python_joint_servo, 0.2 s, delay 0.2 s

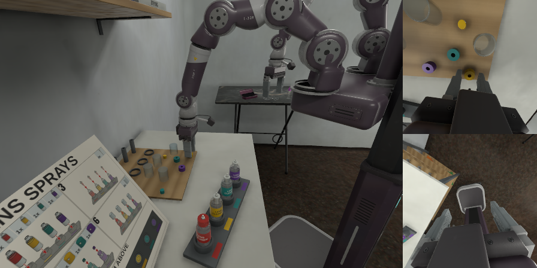R joints -29 15 31 108 0 26 29, 349 -28 1019, 0 0 -100, 0 -100 0, 94. L joints 38 49 33 78 0 20 0, 380 442 854, 0 0 -100, 62 -78 0, 37. Torso joints 809. Base. Camera -230 824 1284, 73 -53 -44, -60 -80 -3
right.servo_j([-0.505, 0.261, 0.541, 1.886, -0.001, 0.454, 0.506])
right.gripper.move(0.094)
left.servo_j([0.670, 0.860, 0.583, 1.356, 0.007, 0.341, -0.007])
left.gripper.move(0.037)
torso.move(0.809)
base.move(0.000, 0.000, 0.000)

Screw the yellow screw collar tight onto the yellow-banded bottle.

left.servo_j([0.670, 0.893, 0.586, 1.333, 0.006, 0.325, -0.007])
